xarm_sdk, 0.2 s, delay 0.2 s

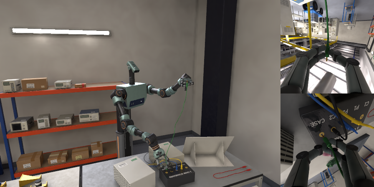R 719 -311 140, 53 11 -84, 53 74 42, 0, tips 0 -8 144, 12 12 147, -12 -2 142. L 764 -104 753, 50 -86 -9, 86 50 0, 5, tips 0 12 145, 12 -11 146, -12 -11 146. Base. Camera 1367 -1266 939, -67 71 -19, 73 68 -2
right.set_servo_cartesian([719.4, -311.1, 140.4, 153.4, 19.3, 134.9])
right.set_gripper_position(0)
right.move_thumb(0.0, -8.4, 143.8)
right.move_index(11.5, 12.2, 147.5)
right.move_middle(-11.5, -2.3, 141.8)
left.set_servo_cartesian([764.1, -104.1, 752.5, -179.5, 84.9, 120.7])
left.set_gripper_position(37)
left.move_thumb(0.0, 11.7, 145.1)
left.move_index(11.5, -10.7, 145.7)
left.move_middle(-11.5, -11.0, 145.7)
base.move(0.0, 0.0, 0.0)

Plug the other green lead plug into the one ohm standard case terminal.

right.set_servo_cartesian([718.7, -311.0, 127.0, 153.4, 19.3, 134.8])
right.move_thumb(0.0, 10.4, 133.7)
right.move_index(11.5, -10.1, 136.7)
right.move_middle(-11.5, -9.5, 138.1)
left.set_servo_cartesian([763.8, -104.3, 752.8, -179.3, 84.9, 120.9])
left.set_gripper_position(0)
left.move_thumb(0.0, -10.9, 133.6)
left.move_index(11.5, 9.9, 135.0)
left.move_middle(-11.5, 8.4, 135.9)
base.move(-0.1, -0.1, 0.0)
